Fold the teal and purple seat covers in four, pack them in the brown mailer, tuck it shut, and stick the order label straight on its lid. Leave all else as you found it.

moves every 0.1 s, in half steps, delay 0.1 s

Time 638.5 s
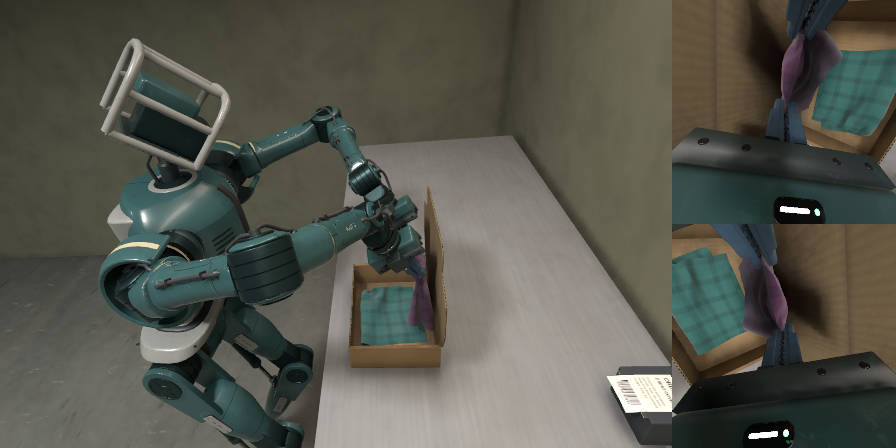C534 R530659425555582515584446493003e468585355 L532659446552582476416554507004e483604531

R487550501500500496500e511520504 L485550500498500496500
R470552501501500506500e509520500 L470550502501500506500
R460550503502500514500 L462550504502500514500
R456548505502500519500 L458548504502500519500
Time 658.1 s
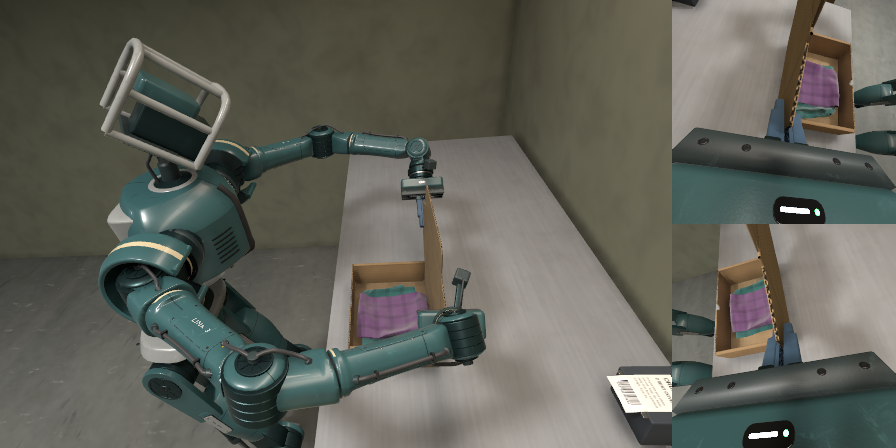C534 R536660397505564576600500493002e461617333 L542661477495564423400500507003e475624546

hold
L500500500500500500505
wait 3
R498500501499512498500 L498500501500490500500
R496500502499524498500 L496498500500478500500
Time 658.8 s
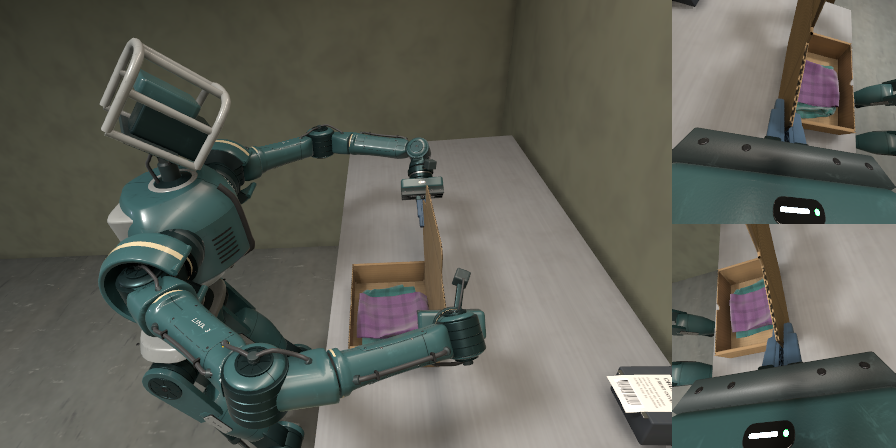C534 R536660397506564576600500492002e461617333 L542661477496564423400500506003e475624546

R492502501500534500500 L493498499500466500500
R492502501498542501500 L492498497500460500500
R490502502498546501500 L490498498500454500500e462480542
R493502503500548500500 L492498497500452500500e464474536
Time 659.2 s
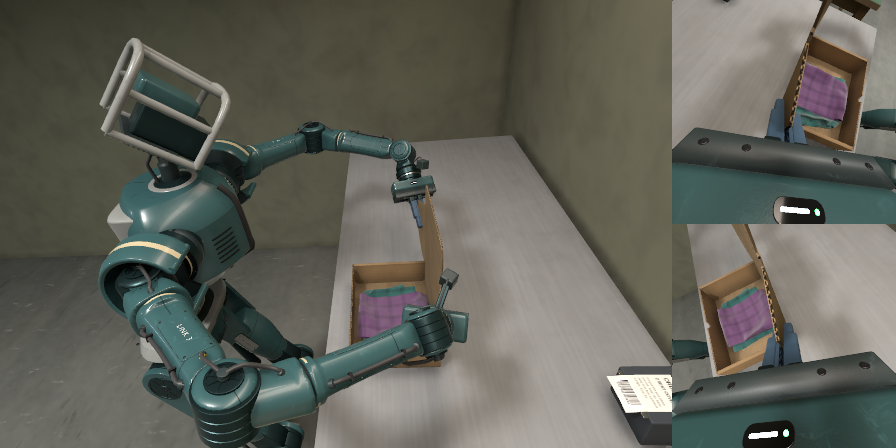C534 R535660397527564571593500464002e454615326 L540661477516564425402500479003e468623554

R494502505500548500500 L492498497502452499500
R494500505500546500500 L492498497500454500500
R494500507500536500500e496432511 L494498496500462500500
R498500505499526503500e508432523 L498498496501472502500
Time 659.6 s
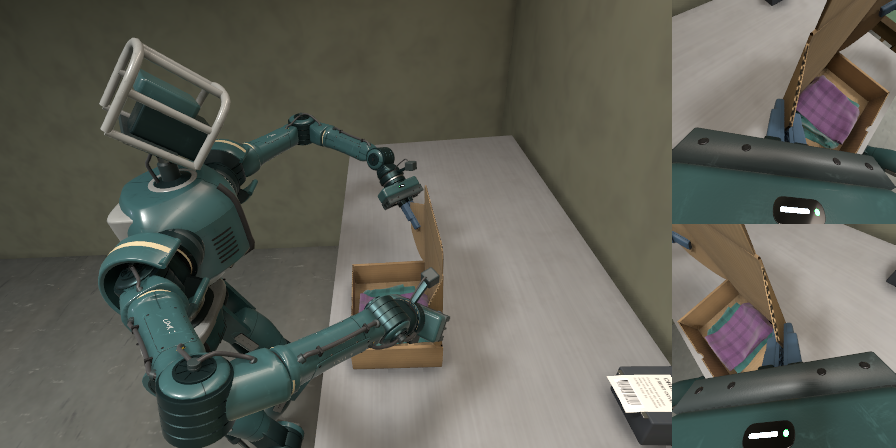C534 R533661398551564558576499435002e447606322 L538661476541564435415500447003e461617561

R498500505499522503500 L498498496501478502500
R497500503498522501500e510446526 L498500496500480500500e500482500
R495502504498522501500 L497500497500478500500
R496504506499526503500 L498500495500472500500e504504498
